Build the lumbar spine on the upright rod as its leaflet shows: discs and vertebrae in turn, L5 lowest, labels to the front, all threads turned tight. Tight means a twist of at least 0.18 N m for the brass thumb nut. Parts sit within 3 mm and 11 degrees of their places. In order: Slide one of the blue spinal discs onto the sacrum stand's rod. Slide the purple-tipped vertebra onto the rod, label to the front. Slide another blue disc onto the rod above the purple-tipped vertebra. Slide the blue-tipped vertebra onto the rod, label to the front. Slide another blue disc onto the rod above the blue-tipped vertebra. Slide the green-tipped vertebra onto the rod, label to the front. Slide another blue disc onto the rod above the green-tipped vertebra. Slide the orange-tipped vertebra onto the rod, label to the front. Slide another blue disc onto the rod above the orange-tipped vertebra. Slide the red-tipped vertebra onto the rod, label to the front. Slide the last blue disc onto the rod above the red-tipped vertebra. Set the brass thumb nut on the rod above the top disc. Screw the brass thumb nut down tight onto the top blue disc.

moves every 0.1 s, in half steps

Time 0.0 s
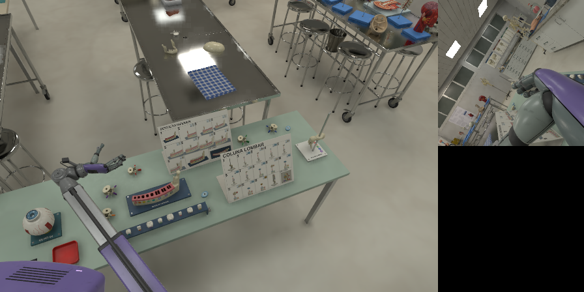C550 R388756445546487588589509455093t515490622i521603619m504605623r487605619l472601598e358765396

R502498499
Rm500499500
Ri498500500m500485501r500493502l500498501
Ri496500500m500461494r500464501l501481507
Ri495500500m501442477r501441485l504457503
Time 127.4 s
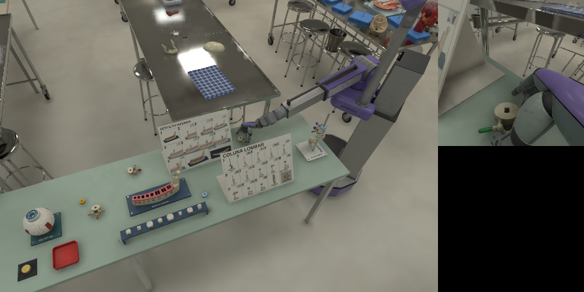C550 R549843551465587465429500570044t515504622i515591622m506536587r491531578l481532570e610797564

R500522500
R503512501
R503504501
hold
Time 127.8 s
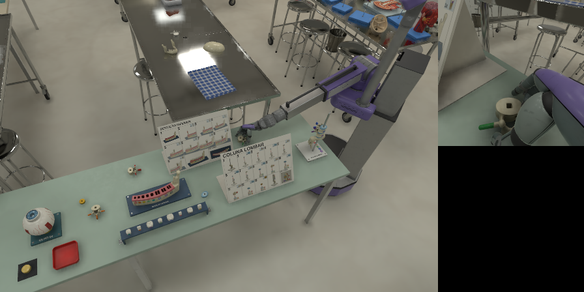C550 R548848551465587464429500570044t515504622i515591622m506536587r491531578l481532570e610800563

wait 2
Rt500503500i500497500
Rt500504500i500495501
Ri500496500
Rt500503500i500497500
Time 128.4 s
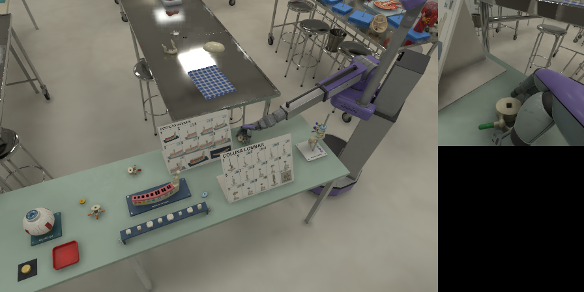C550 R548848551465587464429500570039t515508622i515587623m506536587r491531578l481532570e610800563

Ri500495500
hold
Rt500502500i500494500
Rt500502500i500492500
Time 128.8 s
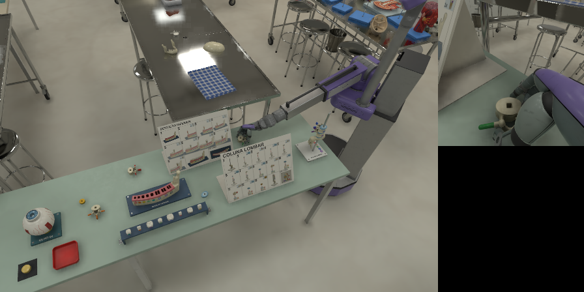C550 R548848551465587464429500570033t515510622i515581622m506536587r491531578l481532570e610800563

Rt500502500i500492500
Rt500503500i500493500
Ri500496500
Rt501511499i501488499m500499497r500499497l501500498
Rt501519497i502480497m500498496r501499496l502499496
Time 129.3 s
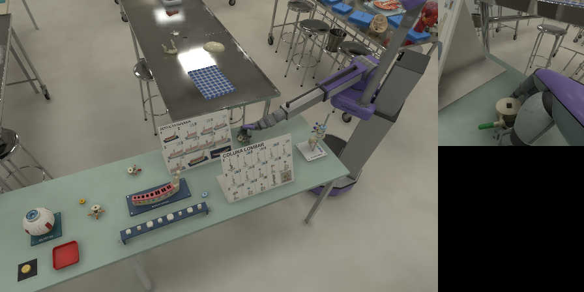C550 R548848551465587464429500570030t515512622i515577623m506536587r491531578l481532570e610800563

Rt501521496i503477496m500498496
Rt501522496i503476496m500498496r500499496l502500496
Ri503476496m500498496r500499496l502500496
Rm500498496r500499496
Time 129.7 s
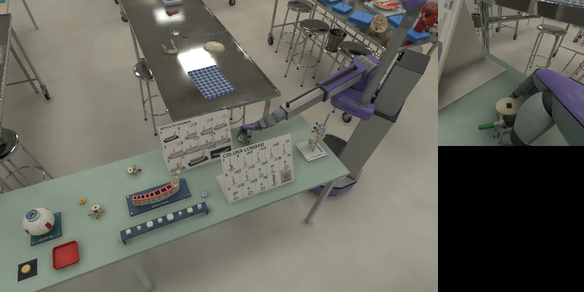C550 R548848551465587464429500570027t515513622i516576623m506533581r492530572l483532564e610800563

Rm500499496r500499496l501499496
Rm500499496r500499496l501499496
Rt501522495m500499496r500499496
R501492502m500499496r500499496l500500497
R501482502m500499496r500500496
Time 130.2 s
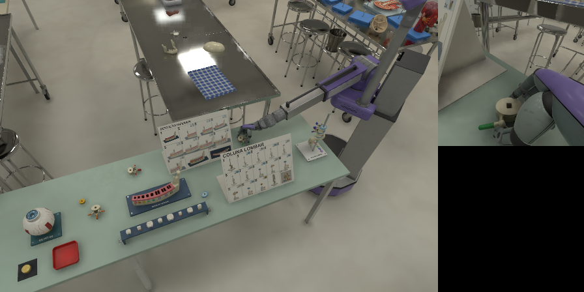C550 R548847551465587464429500570026t515513622i516576623m507532575r492528568l484530559e610800563

R504460500500496500500
R510442497500492500500m500500497r500500497l500500499
R524430494500484500500
R537430490500476500500
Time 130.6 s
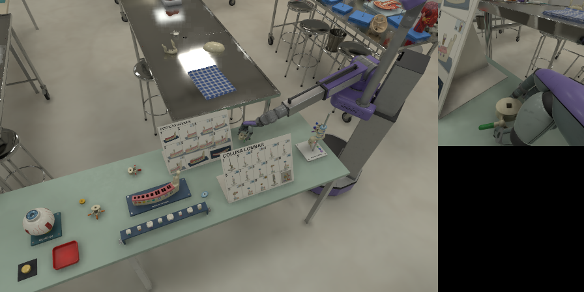C550 R549840550466587463426500568025t515513622i516576623m507531572r492528565l483531557e612792565

R552434487500466500500m500501498r500501498
R557438484500460500500
R562442481500456500500
R562442481498456501500
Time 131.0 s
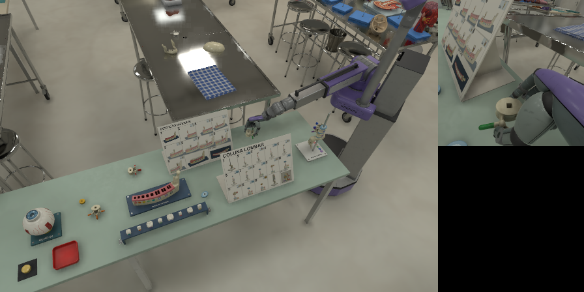C550 R559828547475587457413500550026t515513622i516576623m507532570r492529564l483531557e621782570

R562442481498456501500
R562442481499456498500
R561442479499456498500
R561442479499456498500
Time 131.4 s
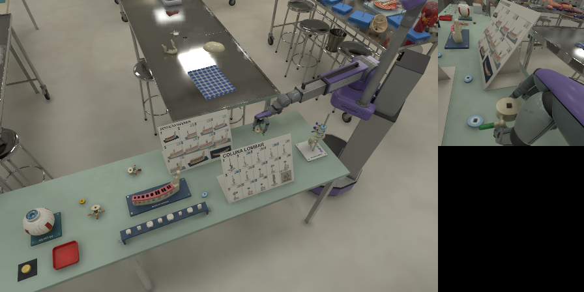C550 R573816542490587452402500520026t515513622i516576623m507532570r492529564l483531557e628773576

R562442481498456501500
R563442478497456499500
R561444479499456498500
R563442478499454498500
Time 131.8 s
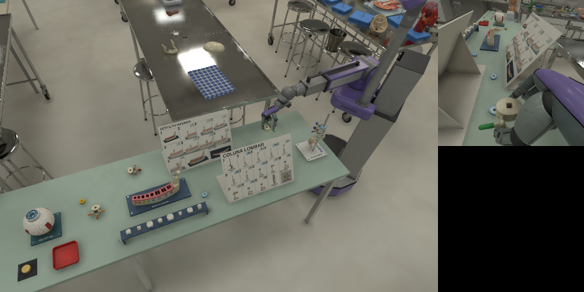C550 R583807539502587451400500496026t515513622i516576623m507532570r492529564l483531557e633764580

R563442478499454498500
R563442478497456499500
R562442477497456499500
R563442478499456498500
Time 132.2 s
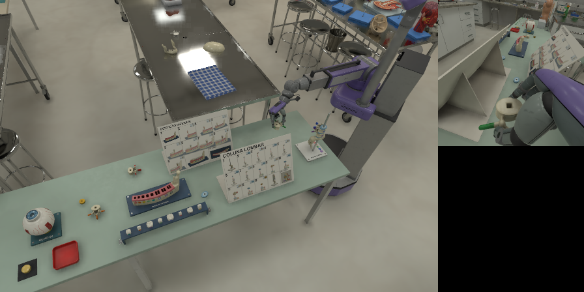C550 R596797534516587453405500468026t515513622i516576623m507532570r492529564l483531557e636755581

R563442478499456498500
R562444477499456498500
R562444477499456498500
R562444477499454498500
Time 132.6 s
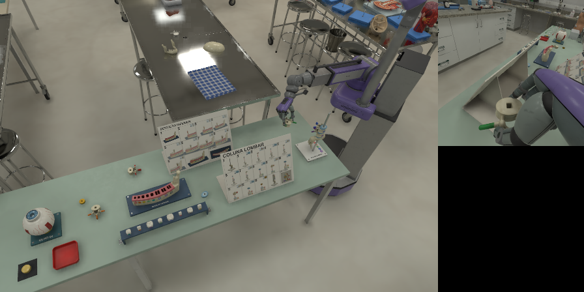C550 R609785529529587461420500440026t515513622i516576623m507532570r492529564l483531557e637747580

R563440478499454498500
R562442477499456498500
R562442477499456498500
R564444476499456498500
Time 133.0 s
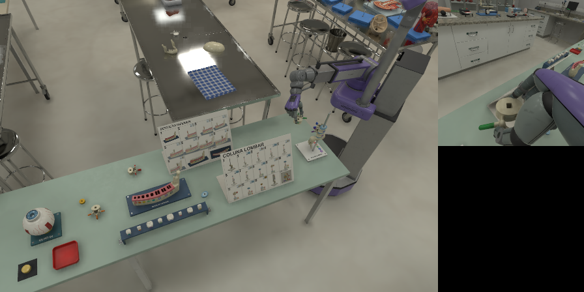C550 R621774525539587471441499419026t515513622i516576623m507532570r492529564l483531557e637738576

R564442476499456498500
R564442476501456497500
R564442476501456497500
R564442476501456497500
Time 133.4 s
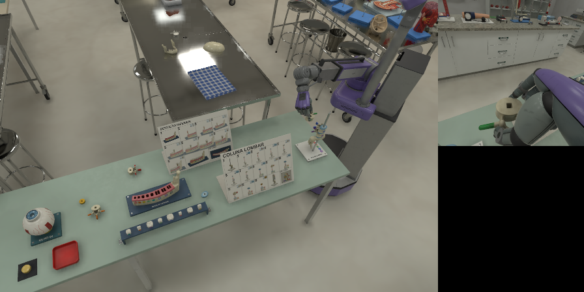C550 R634764521546587483466500406026t515513622i516576623m507532570r492529564l483531557e638729569

R563444478499458498500
R559448478499460498500
R544460484499470498500
R530472489501478497500
